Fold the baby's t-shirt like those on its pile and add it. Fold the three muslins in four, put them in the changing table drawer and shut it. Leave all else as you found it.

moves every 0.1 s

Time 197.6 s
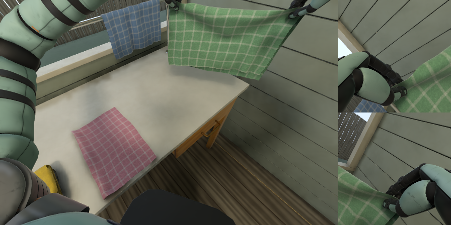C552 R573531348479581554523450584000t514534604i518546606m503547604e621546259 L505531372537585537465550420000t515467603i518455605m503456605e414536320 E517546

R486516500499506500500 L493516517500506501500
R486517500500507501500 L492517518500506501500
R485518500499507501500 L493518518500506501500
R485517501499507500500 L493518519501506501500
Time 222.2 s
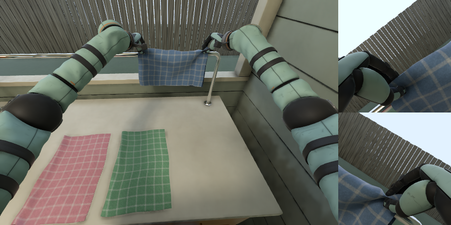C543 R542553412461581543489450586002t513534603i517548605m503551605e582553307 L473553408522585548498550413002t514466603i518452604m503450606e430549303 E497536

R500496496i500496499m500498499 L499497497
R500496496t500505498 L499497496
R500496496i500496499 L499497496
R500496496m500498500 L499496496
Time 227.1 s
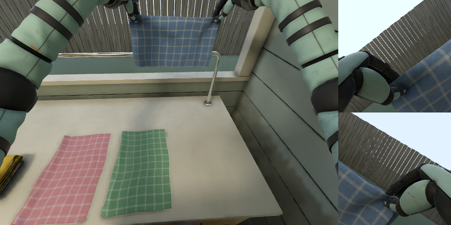C543 R543520398461581543489450586000t514536603i518548605m504549605e587539304 L473520395522585548498550413000t514466603i518453605m504453605e426534301 E497536

R499474488 L498475488
R498473488 L498473487
R497473486 L498473486
R496474485 L497474486
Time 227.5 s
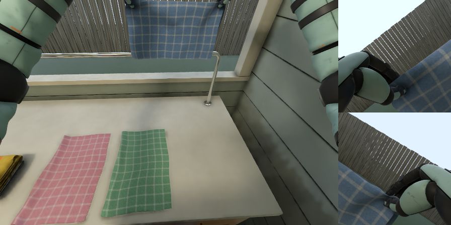C543 R542509393461581543489450586000t514536603i518548605m504549605e587533303 L472509390522585548498550413000t514466603i518453605m504453605e427528300 E497536

R496479485 L496479485
R495485485 L494486485
R492493484 L492493484
R489499483e508500497 L489499482
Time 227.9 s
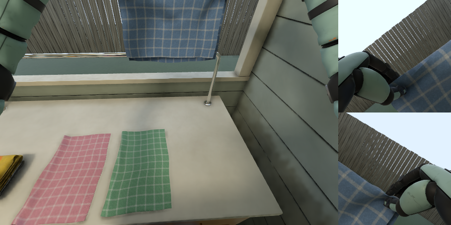C543 R540504388461581543490450586000t514536603i518548605m504549605e588530302 L470504385522585548498550413000t514466603i518453605m504453605e423526299 E497536

R486504481e509503497 L485504481
R483506480 L483505480
R482507480 L482507480
R482508481 L482509482
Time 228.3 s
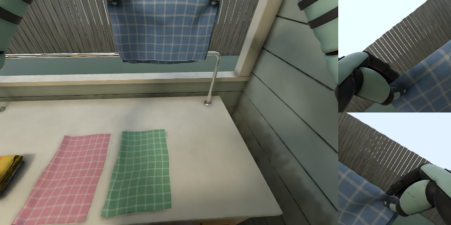C543 R534507380461581543490450586000t514536603i518548605m504549605e592532301 L463507377522585549498550414000t514466603i518453605m504453605e413531296 E497536

R484509484 L484509484
R487510486 L487511486
R488512487 L488513487
R488514487 L488513487
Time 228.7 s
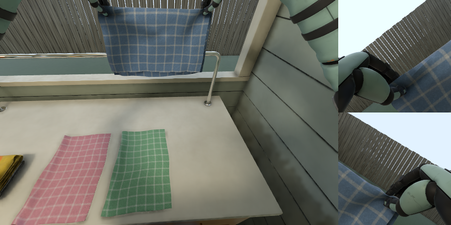C543 R527513373461581543490450586000t514536603i518548605m504549605e594535301 L456513370522585549498550414000t514466603i518453605m504453605e404535292 E497536

R489516488 L489515488
R490517489 L489517489
R490519489 L489519490
R490520490 L490520490
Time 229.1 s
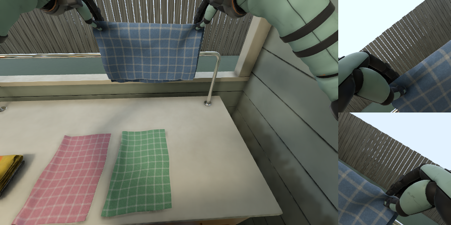C543 R523521370461581543490450586000t514536603i518548605m504549605e596539300 L452521366522585549498550413000t514466603i518453605m504453605e396541288 E497536

R491520492 L492520491
R492520493 L493519493
R495516494 L495516495
R497511496 L497511496
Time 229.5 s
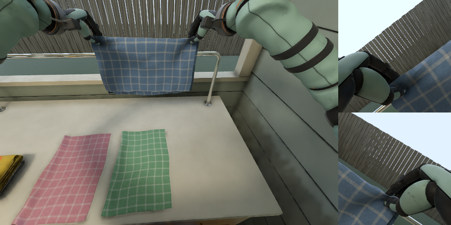C543 R519530367461581543490450586000t514536603i518548605m504549605e597544300 L448530364522585548498550413000t514466603i518453605m504453605e391547284 E497536

R499506498 L498505497
R500501498
hold
L501498499
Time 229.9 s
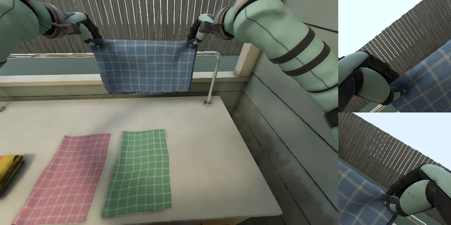C543 R519531367461581543489450586000t514536603i518548605m504549605e597545300 L448531363522585548498550413000t514466603i518453605m504453605e390548283 E497536

hold
hold
R501498499
L501498499
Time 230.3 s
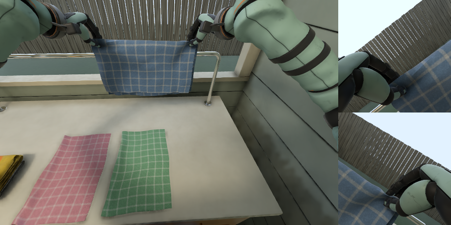C543 R519531367461581543489450586000t514536603i518548605m504549605e597545300 L448531364522585548498550413000t514466603i518453605m504453605e390548283 E497536

R501498499
hold
hold
hold
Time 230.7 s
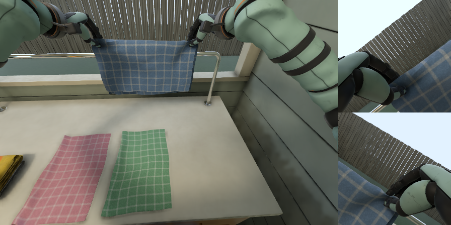C543 R519531367461581543489450586000t514536603i518548605m504549605e597545300 L448531364522585548498550413000t514466603i518453605m504453605e390548283 E497536

hold
hold
hold
hold
hold
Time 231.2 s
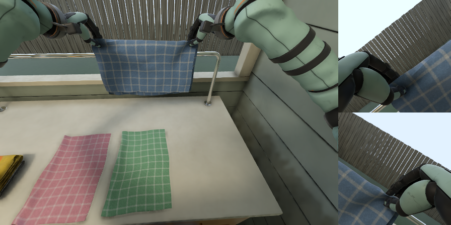C543 R519531367461581543489450586000t514536603i518548605m504549605e597545300 L448531364522585548498550413000t514466603i518453605m504453605e390548284 E497536

B500500499
B499502493
B497504484
B494506474
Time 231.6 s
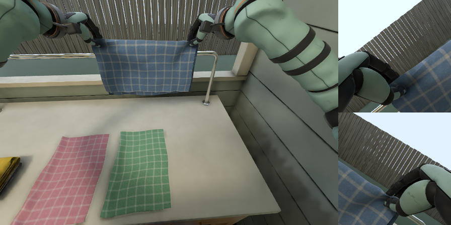C543 R519531367461581543489450586000t513536603i518548605m504549605e597545300 L448531364522585548498550413000t514466603i518453605m504453605e390548283 E497536

B493508464
B492511456
B490513448
B489514441
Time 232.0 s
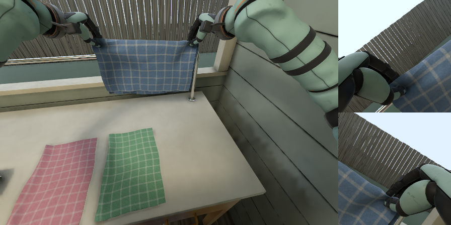C543 R519531367461581543489450586000t513536603i518548605m504549605e597545300 L448531363522585548498550413000t514466603i518453605m504453605e390548283 E497536

B488515435
B487517430
B486518425
B486519422
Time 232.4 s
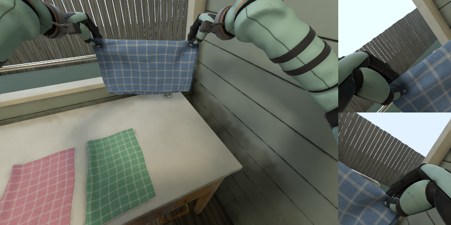C543 R519531367461581543489450586000t513536603i518548605m504549605e597545300 L448531364522585548498550413000t514466603i518453605m504453605e390548283 E497536

B485519421
B485519421
B486519421
B486519423
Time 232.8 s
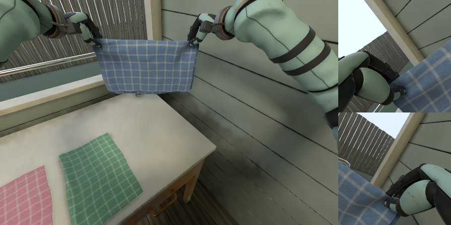C542 R519531367461581543489450586000t513536603i518548605m504549605e597545301 L448531364522585548498550413000t514466603i518453605m504453605e390548284 E497536

B486518426
B487517430
B488516435
B489514442
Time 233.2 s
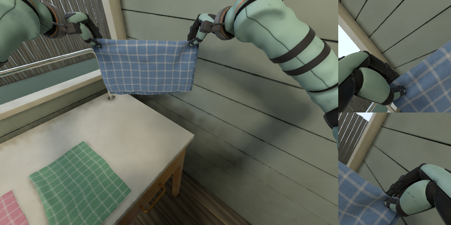C542 R519531367461581543489450586000t513536603i518548605m504549605e597545301 L448531364522585548498550413000t514466603i518453605m504453605e390548284 E497536

B491512450
B492510457
B493508466
B495506475
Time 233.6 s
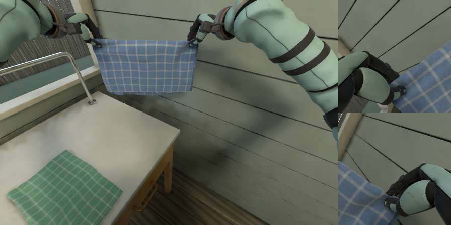C542 R519531367461581543489450586000t513536603i518548605m504549605e598545299 L448531364522585548498550413000t514466603i518453605m504453605e391548285 E497536

L501498498 B497504484
hold
hold
hold
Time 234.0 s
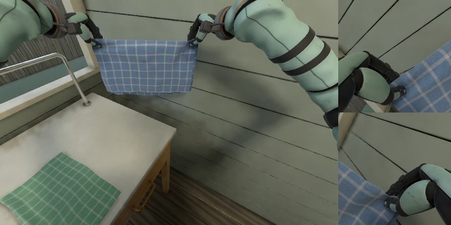C542 R519531367461581543489450586000t513536603i518548605m504549605e597545301 L448531364522585548498550413000t514466603i518453605m504453605e390548284 E497536

hold
hold
hold
hold
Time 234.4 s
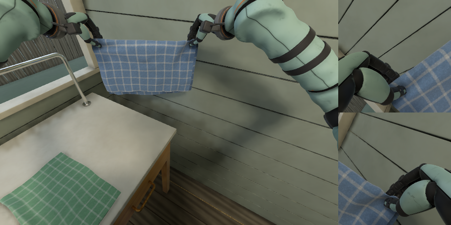C543 R519531367461581543489450586000t513536603i518548605m504549605e597545300 L448531364522585548498550413000t514466603i518453605m504453605e390548284 E497536

hold
hold
hold
hold
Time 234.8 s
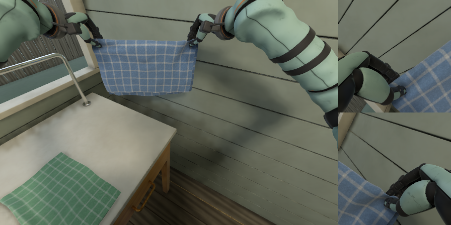C543 R519531367461581543489450586000t513536603i518548605m504549605e597545300 L448531364522585548498550413000t514466603i518453605m504453605e390548283 E497536

hold
E509504
E531516
E559530
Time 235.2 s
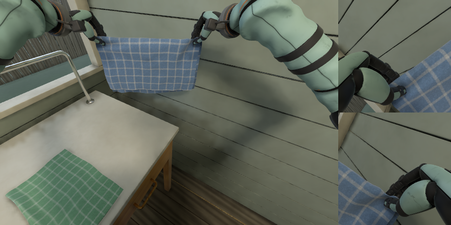C543 R522531367462581543491450586000t513536603i518548605m504549605e598545299 L451531365523585548496550413000t514466603i518453605m504453605e391548286 E498536

E575538
E568535
E544523
hold
